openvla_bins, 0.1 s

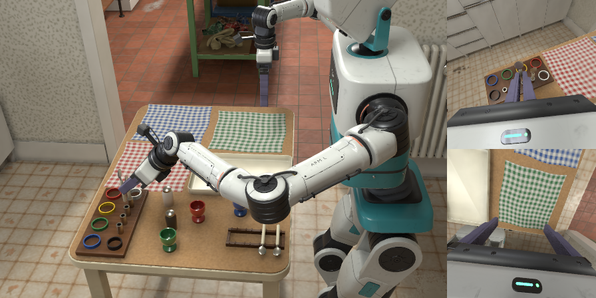R 137 -188 1726, 5 82 58, 9 -58 81, 128. L -268 104 1426, -62 46 64, 37 -54 75, 8. Base. Camera 1017, -5 -82 -58

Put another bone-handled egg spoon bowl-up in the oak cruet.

128 128 128 128 128 128 255 128 129 129 128 128 128 11 128 128 128
